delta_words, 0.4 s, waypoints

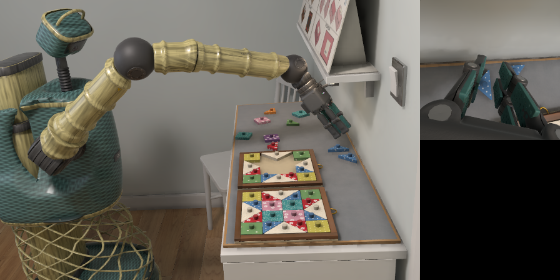R 350 548 1374, 56 79 -26, -42 0 -91, 25. Base. Camera 629, -3 37 93, 100 9 0

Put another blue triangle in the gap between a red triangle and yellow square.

R right 1 down 32 away 1 B500500500
